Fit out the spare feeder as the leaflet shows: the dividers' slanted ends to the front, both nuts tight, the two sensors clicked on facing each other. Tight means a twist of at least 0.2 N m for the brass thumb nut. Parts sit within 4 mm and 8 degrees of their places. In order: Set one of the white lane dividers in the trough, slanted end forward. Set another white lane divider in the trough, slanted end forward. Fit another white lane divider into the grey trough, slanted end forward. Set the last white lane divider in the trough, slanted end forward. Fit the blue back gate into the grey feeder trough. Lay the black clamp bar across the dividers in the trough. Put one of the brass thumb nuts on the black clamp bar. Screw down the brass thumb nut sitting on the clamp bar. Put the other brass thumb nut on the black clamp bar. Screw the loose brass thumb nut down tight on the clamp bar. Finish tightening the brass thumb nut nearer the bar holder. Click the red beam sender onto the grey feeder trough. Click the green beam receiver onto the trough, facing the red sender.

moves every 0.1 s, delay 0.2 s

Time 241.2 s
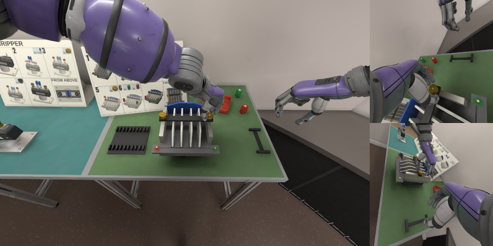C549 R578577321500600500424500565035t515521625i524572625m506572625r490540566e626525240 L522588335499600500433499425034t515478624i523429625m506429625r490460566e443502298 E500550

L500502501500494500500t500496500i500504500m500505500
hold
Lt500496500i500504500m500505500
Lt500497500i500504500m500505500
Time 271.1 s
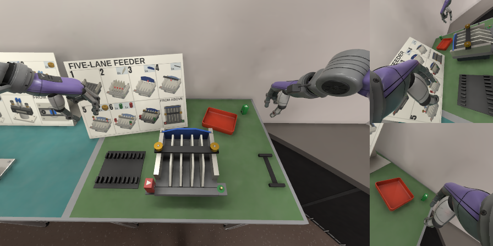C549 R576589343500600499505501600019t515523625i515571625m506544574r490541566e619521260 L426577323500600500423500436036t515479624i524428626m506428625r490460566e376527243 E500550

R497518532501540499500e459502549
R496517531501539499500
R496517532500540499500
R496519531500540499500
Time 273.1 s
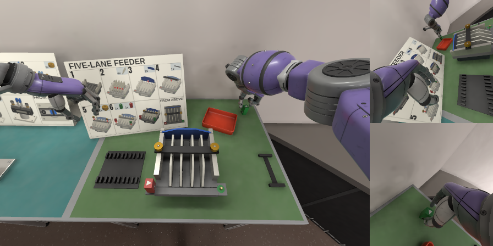C549 R572613373500600500599500516019t515523625i515571625m506544574r490541566e569539301 L426577323500600500423500436036t515479624i524428626m506428625r490460566e376527242 E500550

hold
hold
Rt500504500i500498500
Rt500506500i500495500
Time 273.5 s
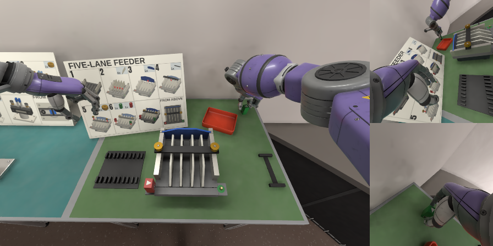C549 R572616373500600500599500516019t515523625i515571625m506544574r490541566e568541301 L426576323500600500423500436036t515479624i524428626m506428625r490460566e376527242 E500550

Rt500506500
Rt500506500i500495500
Rt500505500i500495500
Rt500505500i500495500
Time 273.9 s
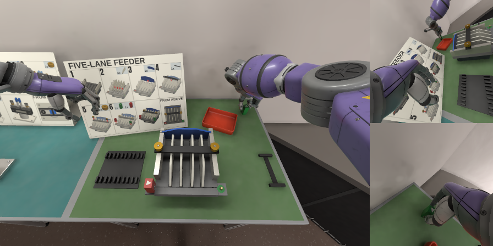C549 R572616373500600500599500516012t515528625i515567626m506544574r490541566e568541301 L426576323500600500423500436036t515479624i524428626m506428625r490460566e376527242 E500550

Rt500506500i500494500
Rt500505498i500495498
Rt501513495i502487495m500500498r500500498
R500501500t502521492i503479492m501500497r500500497
Rt502523491i504478492
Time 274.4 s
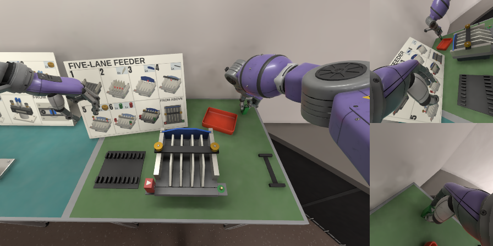C549 R572616373500600500599500516006t515532625i515563626m506544574r490541566e568541301 L426576323500600500423500436036t515479624i524428626m506428625r490460566e376527242 E500550

Ri504479492m500500497r500500497
Rm500500497r500500497
Rm500500497
Rm500500497r500500497
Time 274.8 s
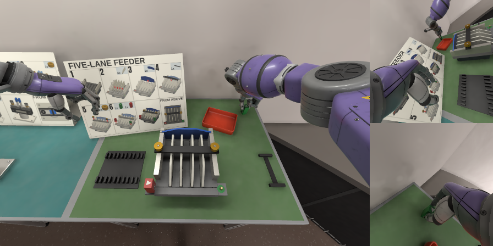C549 R572616373500600500599500516005t515533624i516562625m507544571r490541563e568541301 L426576323500600500423500436036t515479624i524428626m506428625r490460566e376527242 E500550

hold
Rt503522492m500500497r500501497
R500499500
R498488499m500500497r500501498
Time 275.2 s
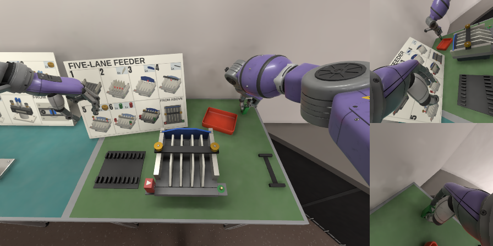C549 R572616373500600500599500516005t515533624i517562625m506544567r490541559e568541301 L426576323500600500423500436036t515479624i524428626m506428625r490460566e376527242 E500550

R495475496500501500500
R486466488500502500500t504522492m500501498r500501498
R477462479500503500500
R469462474500504500500e510471497
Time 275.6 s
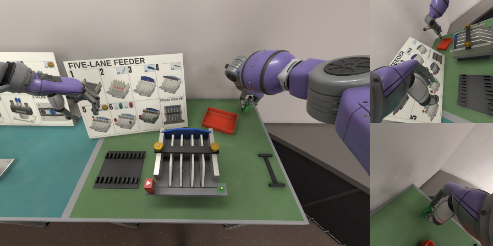C549 R571611372500600500599500515005t515533624i517562625m507544564r490542557e570537301 L426576323500600500423500436036t515479624i524428626m506428625r490460566e376527242 E500550

R465466471499504500500
R462468468499504500500
R462471467499504501500
R461472467499504501500e490476501
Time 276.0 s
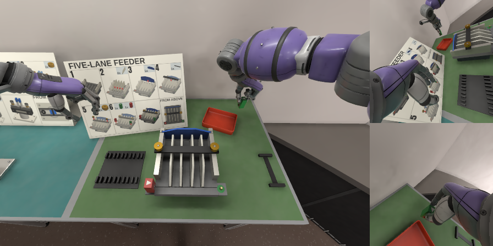C549 R559595362500600501599499510005t516533624i517562625m507545563r490543555e575526300 L426577323500600500423500436036t515479624i524428626m506428625r490460566e376527242 E500550

R461474467499504500500e481465501
R459474466498504500500e475461500
R461476467498503500500e474466498 Le500500500
R466480471499503500500e476471497
